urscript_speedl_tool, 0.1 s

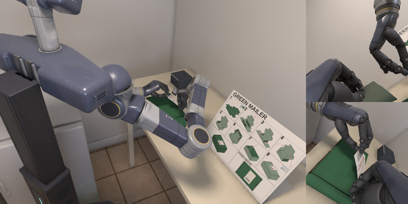R 159 724 949, 0 100 0, -33 0 95, 0, tips 14 41 124, 21 51 126, 4 49 125, -13 51 122, -28 85 109. L 86 703 1039, 77 57 26, -54 82 -18, 0, tips 16 -39 124, 21 -50 125, 4 -50 125, -12 -49 121, -27 -49 109. Base. Camera 881, 1 59 81, 100 -2 0

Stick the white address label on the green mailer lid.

speedl(in_tool([0.023, 0.113, 0.020, 0.00, 0.00, 0.00]), a=5) # right
rq_move(255) # right
set_thumb([0.000, 0.000, 0.000]) # right
set_index([0.000, 0.000, 0.000]) # right
set_middle([0.000, 0.000, 0.000]) # right
set_ring([0.000, 0.000, 0.000]) # right
set_little([0.000, 0.000, 0.000]) # right
speedl(in_tool([-0.006, 0.083, 0.007, 0.00, 0.00, 0.00]), a=5) # left
rq_move(255) # left
set_thumb([0.000, 0.000, 0.000]) # left
set_index([0.000, 0.000, 0.000]) # left
set_middle([0.000, 0.000, 0.000]) # left
set_ring([0.000, 0.000, 0.000]) # left
set_little([0.000, 0.000, 0.000]) # left
set_base([0.000, 0.000, 0.00])
